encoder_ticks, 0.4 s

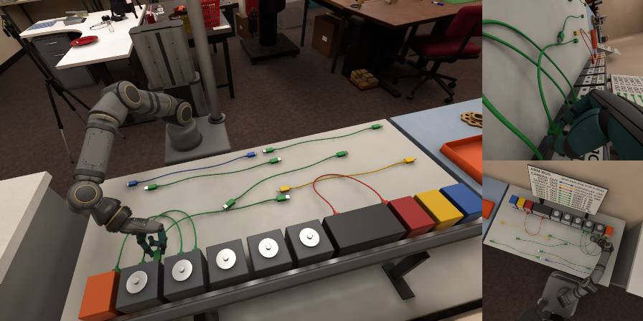R joints 39 41 29 71 30 61 -132, 603 -70 53, 51 0 -86, -1 100 0, 6, tips 13 25 104, 13 51 106, 5 38 53. Torso joints 389. Base. Camera 879 144 611, -68 8 -72, 21 97 -9
2493,2520,2376,2858,2390,2744,544,6,13,25,104,13,51,106,5,38,53,389,0,0,2048

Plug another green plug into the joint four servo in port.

2492,2525,2377,2850,2391,2751,546,0,13,31,103,13,45,104,5,37,56,389,0,0,2048
